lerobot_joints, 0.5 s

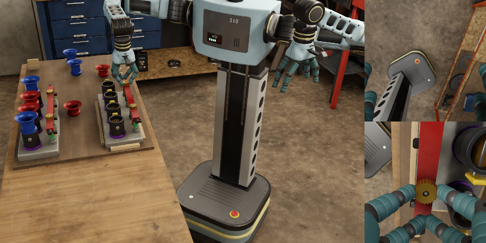R joints 105 76 -103 124 -86 93 -93, 380 -299 981, -4 -5 -100, 78 -63 0, 17, tips 19 -16 131, 19 18 131, -19 5 127, -19 -5 127. L joints 126 82 -95 117 -71 114 9, 355 353 1132, 0 0 -100, 87 -50 0, 112, tips 19 66 131, 19 -66 131, -19 -66 131, -19 66 131. Torso joints 695. Base. Camera 1500 612 1702, -73 -42 -54, -50 86 1
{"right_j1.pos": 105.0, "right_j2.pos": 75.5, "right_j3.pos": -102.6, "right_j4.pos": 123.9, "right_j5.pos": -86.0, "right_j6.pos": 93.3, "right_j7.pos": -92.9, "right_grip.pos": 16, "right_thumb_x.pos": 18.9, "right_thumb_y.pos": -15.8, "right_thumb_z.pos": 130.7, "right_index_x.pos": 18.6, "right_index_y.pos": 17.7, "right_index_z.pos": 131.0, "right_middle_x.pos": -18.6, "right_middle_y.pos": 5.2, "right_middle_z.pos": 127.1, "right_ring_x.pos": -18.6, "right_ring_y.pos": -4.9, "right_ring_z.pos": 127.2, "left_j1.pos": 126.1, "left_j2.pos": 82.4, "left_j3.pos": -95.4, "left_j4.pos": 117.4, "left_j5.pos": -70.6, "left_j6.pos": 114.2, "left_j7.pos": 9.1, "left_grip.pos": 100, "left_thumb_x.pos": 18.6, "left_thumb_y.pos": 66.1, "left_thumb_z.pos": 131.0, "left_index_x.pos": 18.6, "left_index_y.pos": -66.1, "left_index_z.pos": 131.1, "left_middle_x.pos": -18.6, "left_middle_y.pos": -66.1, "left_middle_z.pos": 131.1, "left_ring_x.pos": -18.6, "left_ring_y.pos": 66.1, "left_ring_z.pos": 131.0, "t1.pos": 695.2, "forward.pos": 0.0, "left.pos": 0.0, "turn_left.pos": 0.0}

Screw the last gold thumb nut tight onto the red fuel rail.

{"right_j1.pos": 105.5, "right_j2.pos": 75.1, "right_j3.pos": -103.1, "right_j4.pos": 124.3, "right_j5.pos": -82.0, "right_j6.pos": 90.4, "right_j7.pos": -16.3, "right_grip.pos": 2, "right_thumb_x.pos": 18.9, "right_thumb_y.pos": 8.0, "right_thumb_z.pos": 118.8, "right_index_x.pos": 18.6, "right_index_y.pos": -16.4, "right_index_z.pos": 111.4, "right_middle_x.pos": -18.6, "right_middle_y.pos": -16.5, "right_middle_z.pos": 113.7, "right_ring_x.pos": -18.6, "right_ring_y.pos": 16.7, "right_ring_z.pos": 113.7, "left_j1.pos": 126.2, "left_j2.pos": 82.3, "left_j3.pos": -95.3, "left_j4.pos": 117.4, "left_j5.pos": -70.5, "left_j6.pos": 114.3, "left_j7.pos": 9.2, "left_grip.pos": 100, "left_thumb_x.pos": 18.6, "left_thumb_y.pos": 66.1, "left_thumb_z.pos": 131.0, "left_index_x.pos": 18.6, "left_index_y.pos": -66.1, "left_index_z.pos": 131.1, "left_middle_x.pos": -18.6, "left_middle_y.pos": -66.1, "left_middle_z.pos": 131.0, "left_ring_x.pos": -18.6, "left_ring_y.pos": 66.1, "left_ring_z.pos": 131.0, "t1.pos": 694.8, "forward.pos": 0.1, "left.pos": -0.1, "turn_left.pos": 0.0}
